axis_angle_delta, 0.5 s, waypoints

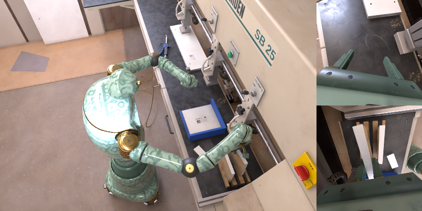R 599 -350 1128, 10 0 -99, -98 -15 -10, 18. L 540 258 995, 25 52 -82, 90 -43 0, 85. Base. Camera 109 -828 2379, 10 57 -82, 97 -23 -4

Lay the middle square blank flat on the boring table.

right position: -7.7 16.6 2.8; rotation: 0.09 -0.99 -0.10 27.0; gripper: 0.0
left position: 0.0 0.0 0.0
base: 0.0 0.0 0.0
